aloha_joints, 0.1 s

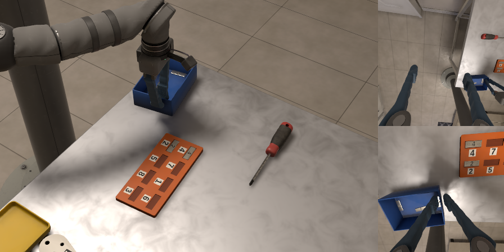R joints 76 0 -90 78 110 -105 85, 492 108 852, 0 0 -100, 44 -90 0, 14. L joints 127 -4 123 79 21 88 110, 540 501 1101, 0 0 -100, 21 -98 0, 124. Camera 1371 -518 1886, -53 44 -73, 65 76 -2
[2.214, -0.074, 2.149, 1.378, 0.359, 1.534, 1.913, 1.00, 1.324, 0.004, -1.572, 1.363, 1.912, -1.837, 1.486, 0.11]

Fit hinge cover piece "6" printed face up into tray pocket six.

[2.214, -0.074, 2.149, 1.378, 0.359, 1.534, 1.913, 1.00, 1.373, -0.033, -1.568, 1.364, 1.973, -1.868, 1.534, 0.07]
